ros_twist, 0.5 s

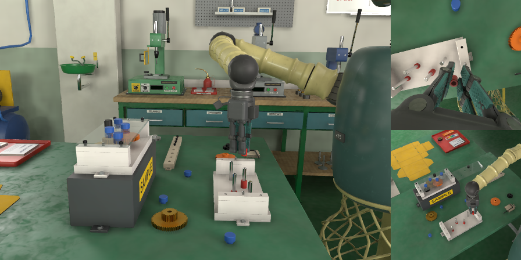R 538 49 967, -1 0 -100, -60 -80 1, 17. Base. Camera 761 1029 1271, -9 -97 -25, -100 8 2

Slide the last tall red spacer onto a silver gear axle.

twist: {linear: {x: 0.081, y: 0.042, z: 0.009}, angular: {x: 0.01, y: 0.01, z: 0.96}}
gripper: {position: 0.009}
cmd_vel: {linear: {x: 0.000, y: 0.000}, angular: {z: 0.000}}
